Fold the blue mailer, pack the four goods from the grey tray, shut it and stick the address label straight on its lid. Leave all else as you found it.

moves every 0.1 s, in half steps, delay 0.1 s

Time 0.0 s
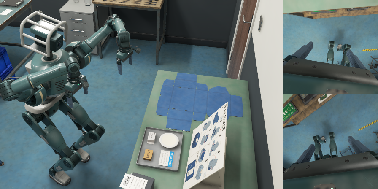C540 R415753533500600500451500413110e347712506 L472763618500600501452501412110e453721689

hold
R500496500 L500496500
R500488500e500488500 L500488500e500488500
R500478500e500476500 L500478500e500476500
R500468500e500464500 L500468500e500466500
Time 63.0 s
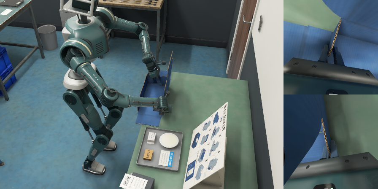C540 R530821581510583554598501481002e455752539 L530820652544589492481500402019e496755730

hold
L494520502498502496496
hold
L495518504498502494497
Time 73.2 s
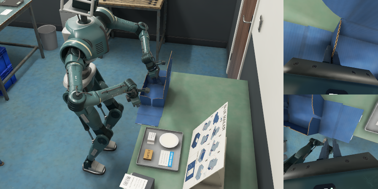C540 R490801569521591535520531407014e414737515 L530820653545589491480500402003e496755730

R490558422531542511500
R491564426531540511493
R494564431530536509500
R500566452526530506500
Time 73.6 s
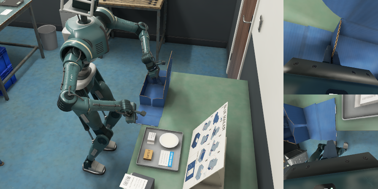C540 R487814553527583548490552415000e406737515 L530820653545589491480500402003e496755730

R507570491519516503500e520530507
R514566524513506501500
R517556541510502498500
R511542539508500499500
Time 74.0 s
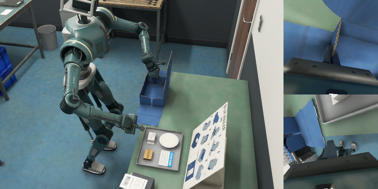C540 R489828555530577556483562423000e411745517 L530820653545589491480500402003e496755730

R506520521
hold
hold
hold
R502466504504500498510
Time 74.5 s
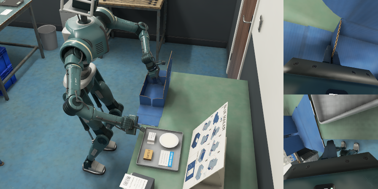C540 R490830558530576557484563424000e412747518 L530820653545589491480500402003e496755730

R503432507510500498500
R513422510514500497500
R525428518517500495518
R546438518523502493500
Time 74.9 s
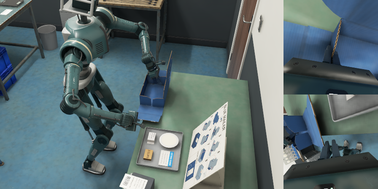C540 R492817559532571562485569429014e409742516 L530820653545589491481500402003e496755730

R563450522529504492521
R571458531533504491500
R568462546532504489519e541534516
R566468562532506489500e538536519
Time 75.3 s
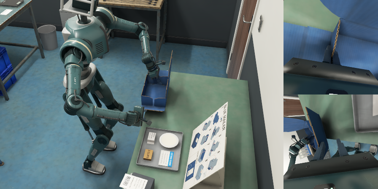C540 R504806565538554575488583446044e416748519 L530820653545589493483501401003e496755730

R557474565531506492511e535538522
R541484570524504495500e529540523
R530492574514502497500e522538523
R520498570498500501500e519518514
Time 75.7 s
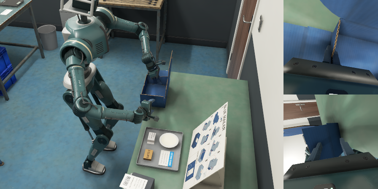C540 R515801579543536583492593463059e423756524 L530820653545589492481500402003e496755730

R515496557480500504500
R511496547468500507500
R510498539464500508500
R507502532463500509500
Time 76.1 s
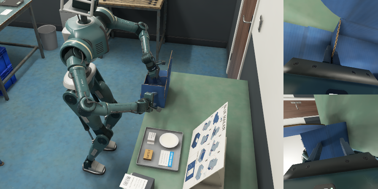C540 R518800591541550576489586450059e430751523 L530820653545589491480500402003e495755731

R508504529461500510500
R507508527459500510500
R507514523459500510500
R504520516454500510500
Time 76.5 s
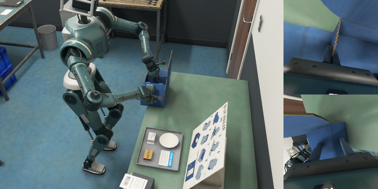C540 R519800597538572558485567427059e441741525 L530820653545589491481500402003e496755730

R506524509451500511497
R505528502451500511500
R506532498451502511496e566478544
R507536497451502511500e567484553
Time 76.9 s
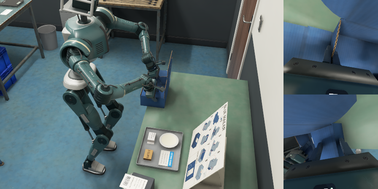C540 R520805599531590530481537409053e454736532 L530820653545589492481501402003e496755730

R509536494453500511492
R505540491463500511500
R504546490476500510490
R504550488484500509490
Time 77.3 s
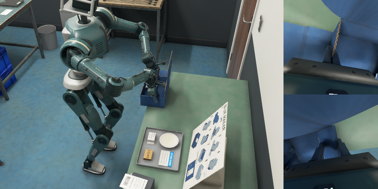C540 R522812598525597502479507403040e464737542 L530820653545589492481501402003e496755730

R504546488490500508500
R503530490
R501512493497500499485
R500504485494500485500
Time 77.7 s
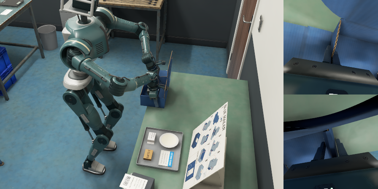C540 R522819597521598497479501402031e466739545 L530820653545589492481500402003e496755730

R498502475491502471490
R502502478490502465490
R504498483491502467487e485504485
R505496487494502479500e493500492
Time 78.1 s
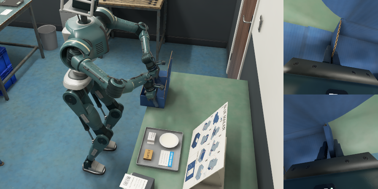C540 R522818595540591493479501402016e462740540 L530820652545589492481500402003e496755730

R506496493494502491493
R505496496496502495500
hold
hold
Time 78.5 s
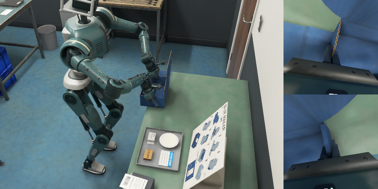C540 R522817594544589491479500402009e462739540 L530819652546588491481500402003e495755730

hold
R507512497
R509524496500502494500
R509534494
R509544494
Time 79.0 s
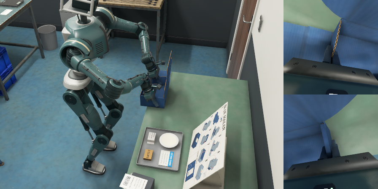C540 R522818594545589491479500402010e462740541 L530820652545589492481501402003e496755729

R507544495
hold
hold
hold
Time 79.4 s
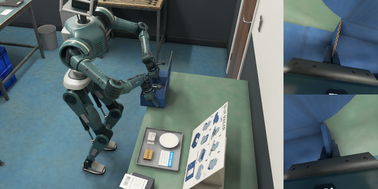C540 R522818594545589490479500402009e462740541 L530820652545589492481501402003e496755729

hold
L504504500501500502500
hold
hold
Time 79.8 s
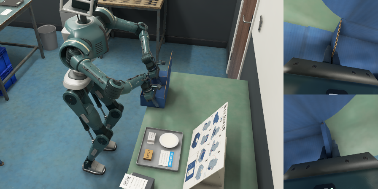C540 R522818594545589490479500402009e462740541 L530820652545589492481501402003e496755729

hold
hold
R505544496500502496504 L504504498
hold
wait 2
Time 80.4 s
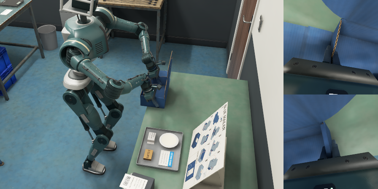C540 R522818594545589490479500402009e462740541 L530820652545589492481501402003e496755729

R507532495500502494490 L504504498500500500515
R507522495 L502500499500500500520
R505520496 L491476504498502501500
L475448508500502504515
L469426508501502508500
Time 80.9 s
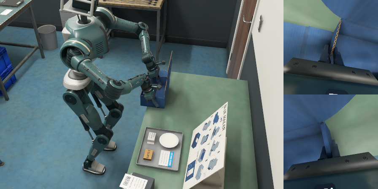C540 R522818594545589491479500402009e461740540 L528816653544589491480500402026e496753732

L471420508502502510500
L476430516501502513500e505460524
L481444527495502515493
L489468548488502518500
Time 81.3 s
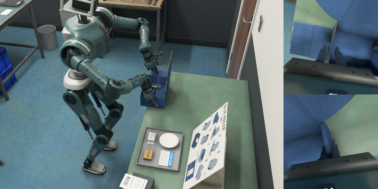C540 R522818594545589491479500402009e461740540 L522800656537593491479498402027e496745738

L495492567480502521486
L497502577477502522500
L495502571478502520500
L498502544486502512500
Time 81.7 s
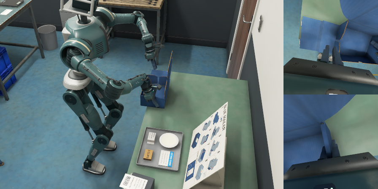C540 R522818594545589490479500402009e461740540 L520797670522595476479481404012e484741757

hold
hold
hold
hold
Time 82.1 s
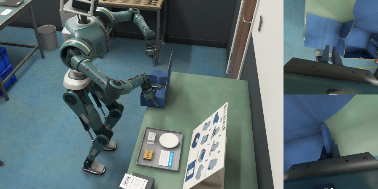C540 R522818594545589490479500402009e461740540 L519797674519594472479476405012e482740759

hold
L504502498
L504504498
hold
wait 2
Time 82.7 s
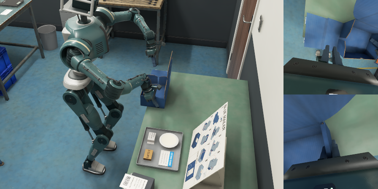C540 R522818594545589490479500402009e461740540 L520798674519594472479476405012e482740759

L505508539488498503500
L506518578476498505503
L505532593473500509500
L506544584476502510494
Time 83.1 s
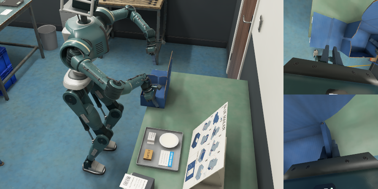C540 R522818594545589490479500402009e461741540 L520801687515590460481463409015e470736769

L506556578478502509500
L504562574479502511490
L505564565480502510500
L506566547481502508500
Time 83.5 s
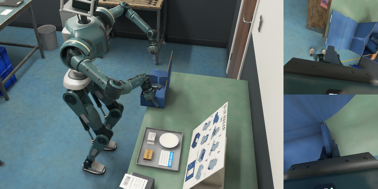C540 R522818594545589490479500402009e461740540 L520814703508584446483448416000e462735773

L505566511485502506500
L503566481489502505500e524536479
L499560461490502502500e525538477
L498548458492500501500e520534479
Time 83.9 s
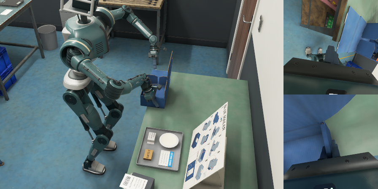C540 R522818594545589490479500402009e461740540 L521827701505578438484439422000e466742769

L497528471
hold
L502502499500500500500
hold
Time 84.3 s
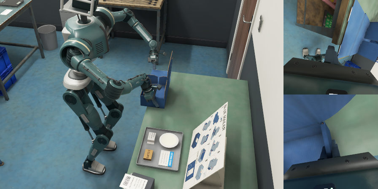C540 R522818594545589490479500402009e461740540 L520831698505577436484437424000e467745767

hold
L500466494496500502510
L500432489490500502500
L508422484486500503500
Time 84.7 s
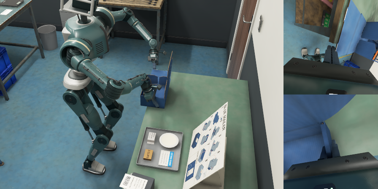C540 R522818594545589490479500402009e461740540 L520823698505575434485435426009e465742769

L516430470482500503516
L537440463477500503500
L555450454471498503522
L558458442467496503500
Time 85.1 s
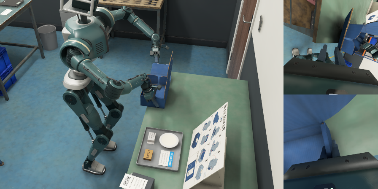C540 R522818593545589490478500402009e461740540 L527810690504563422487423437034e468743768

L547462431465494504519
L536468418465494505500e529536466
L524476415469496504510e524542464
L512484417476496504500e513552464
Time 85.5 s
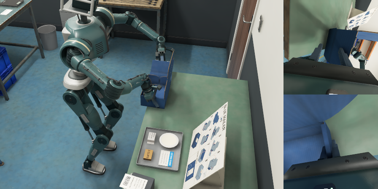C540 R523818593545589489477500403009e462741541 L534803674504542409491410458059e474751761

L498496421486498503500
L493498429503500501500
L491496441518500497500
L491496452530498494500
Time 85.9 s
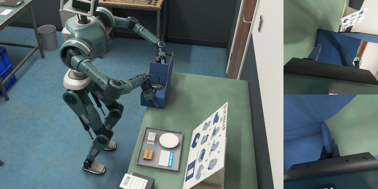C540 R523818593545589490478500402009e462740541 L533801659505542409492410458059e477755756

L492498460536500492500
L495500465540500492500
L495504467540500492500
L496508469540500492500
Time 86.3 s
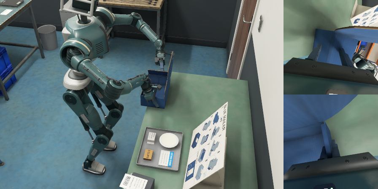C540 R523818593545589491479501402009e461740540 L532800652509564424486425435059e486744752

L496514474543500493500
L498520484546500492500
L501524491548500491497
L504530494550500490500
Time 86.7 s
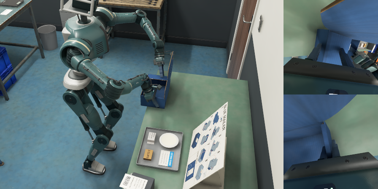C540 R523818593545589490479500402009e462740540 L531803648514584448482451415056e495737743

L506534498551500492496e540484430
L508536499551498492500e539484421
L509538501546498492492e532492420
L508542503536500494500e521502435
